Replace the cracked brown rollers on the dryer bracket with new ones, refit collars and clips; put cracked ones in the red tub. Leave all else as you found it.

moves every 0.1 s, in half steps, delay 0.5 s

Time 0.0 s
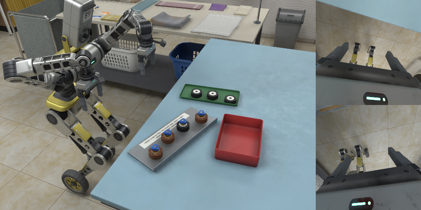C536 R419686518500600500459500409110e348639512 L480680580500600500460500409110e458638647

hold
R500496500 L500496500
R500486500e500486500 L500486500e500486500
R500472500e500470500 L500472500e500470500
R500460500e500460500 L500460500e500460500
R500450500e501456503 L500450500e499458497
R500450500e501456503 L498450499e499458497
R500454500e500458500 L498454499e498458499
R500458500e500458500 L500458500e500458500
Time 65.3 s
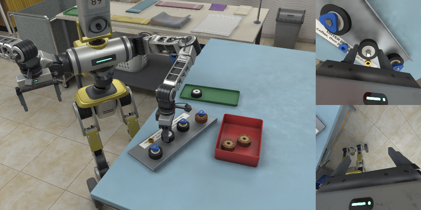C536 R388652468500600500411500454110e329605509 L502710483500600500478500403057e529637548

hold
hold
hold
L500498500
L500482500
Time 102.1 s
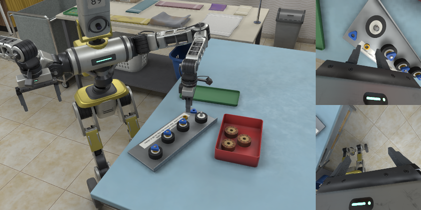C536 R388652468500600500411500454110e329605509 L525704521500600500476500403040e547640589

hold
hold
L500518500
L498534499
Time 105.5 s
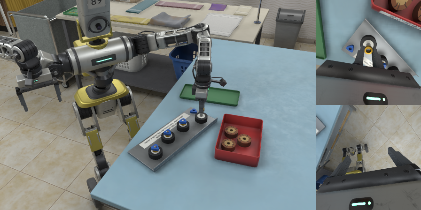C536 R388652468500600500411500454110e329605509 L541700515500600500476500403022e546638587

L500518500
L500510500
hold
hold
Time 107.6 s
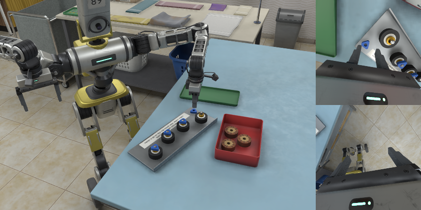C536 R388652468500600500411500454110e329605509 L535704532500600500476500403046e547644603

hold
hold
L500518500
L500534500
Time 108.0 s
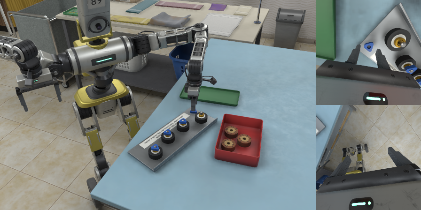C536 R388652468500600500411500454110e329605509 L535709534500600500476500403045e547645605

L500532500
L500520500
L500510500
hold
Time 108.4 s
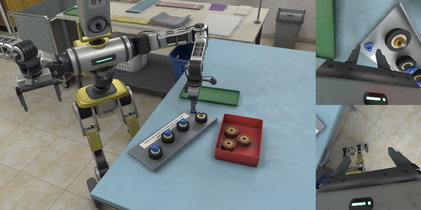C536 R388652468500600500411500454110e329605509 L535711534500600500476500403045e547645604

hold
L500498500500500500460
L500498500500500500460
L500500500500500500460
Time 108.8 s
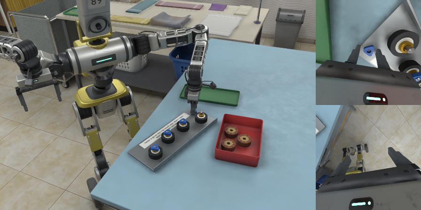C536 R388652468500600500411500454110e329605509 L535716534500600500476500403045e547646604

L500500500500500500490
L500500500500500500490
L500500500500500500490
hold
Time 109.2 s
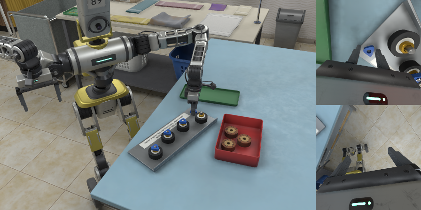C536 R388652468500600500411500454110e329605509 L535716534500600500476500403027e547646604

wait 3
L500480500
L501456498
L505434489
L509426476
L520442448e500464453
L527468424
L527488429
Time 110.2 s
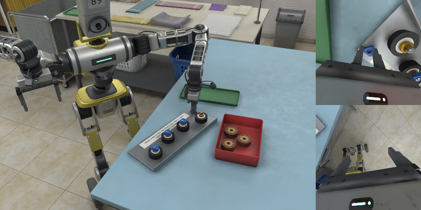C536 R388652468500600500411500454110e329605509 L535713534500600500476500403027e547645604

L520500448
L512504470
L505504485
hold
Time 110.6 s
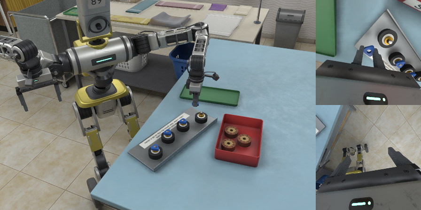C536 R388652468500600500411500454110e329605509 L537701528500600500476500403027e547641599

hold
hold
hold
L500510500
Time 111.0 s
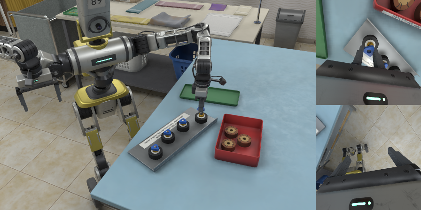C536 R388652468500600500411500454110e329605509 L541700516500600500476500403027e546638588

L500518500
L500524500
L500526500
L500530500
L500532500
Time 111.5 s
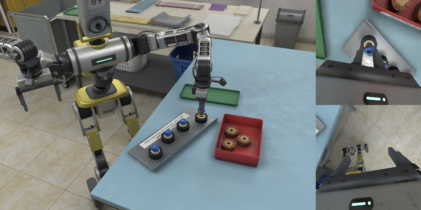C536 R388652468500600500411500454110e329605509 L541700515500600500476500403027e546638587

L500536500
L502540501
L500540500
L500536500
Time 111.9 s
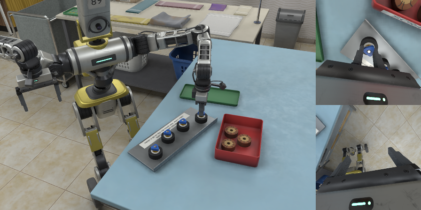C536 R388652468500600500411500454110e329605509 L541705515500600500476500403027e547640587

L500520500
L500506500
L500496500
L500492500
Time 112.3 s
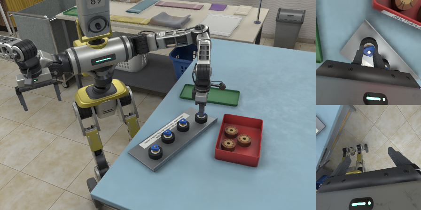C536 R388652469500600500411500454110e329605509 L541705515501600499476499403027e547640587

hold
hold
hold
hold
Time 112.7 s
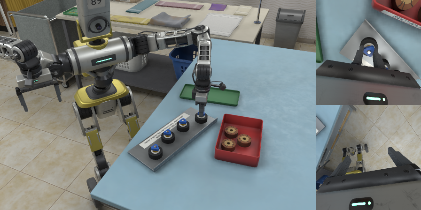C536 R388652468500600500411500454110e329605509 L541705515500600500476500403027e547640587

L500492500500500500519
hold
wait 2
L500492500
L499472502
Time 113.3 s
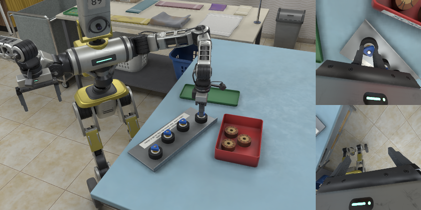C536 R388652468500600500411500454110e329605509 L541705515500600500476500403027e547641587

L495448506
L487432514e496472518
L477428527
L465434541
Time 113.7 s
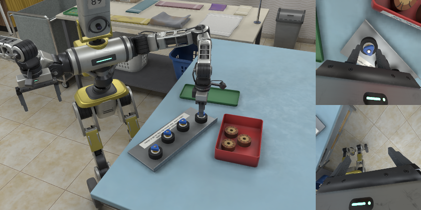C536 R388652468500600500411500454110e329605509 L541704515500600499476500403046e547640587

L466448539
L477468527
L487484514
hold
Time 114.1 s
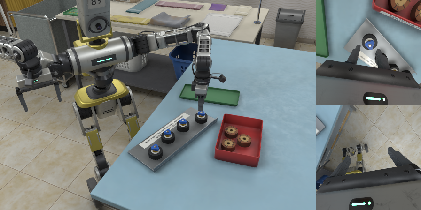C536 R388652468500600500411500454110e329605509 L540692517500600499476499403046e546635591

hold
hold
hold
hold
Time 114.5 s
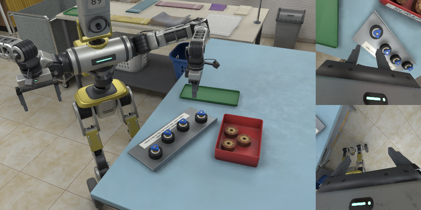C536 R388652468500600500411500454110e329605509 L534682525500600499476500403046e546634596

hold
hold
hold
hold
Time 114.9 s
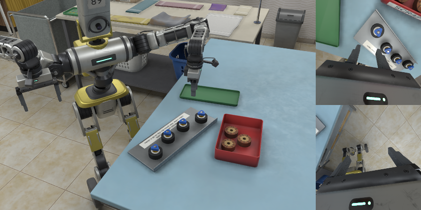C536 R388652468500600500411500454110e329605509 L533682525500600500476500403046e546634596

hold
hold
hold
hold
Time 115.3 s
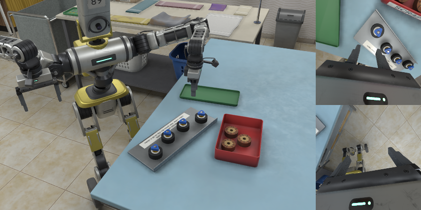C536 R388652468500600500411500454110e329605509 L533682525500600500476500403046e546634596

hold
hold
hold
hold
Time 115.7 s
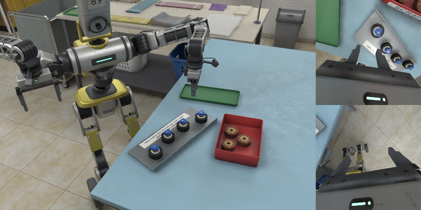C536 R388652468500600500411500454110e329605509 L533682525500600500476500403046e546634596

done
